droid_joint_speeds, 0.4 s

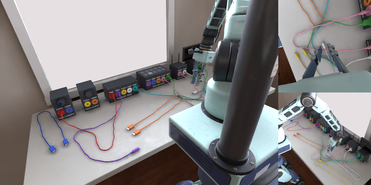R joints 53 43 15 101 2 46 -131, 411 -261 856, 1 25 -97, 100 -3 1, 25. Torso joints 367. Base. Camera -208 390 1303, 79 -36 -50, -46 -88 -10

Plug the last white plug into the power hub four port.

[-0.01, 0.07, 0.00, 0.00, -0.07, -0.03, -0.09, 0.82, 0.000, 0.000, 0.000, 0.000]
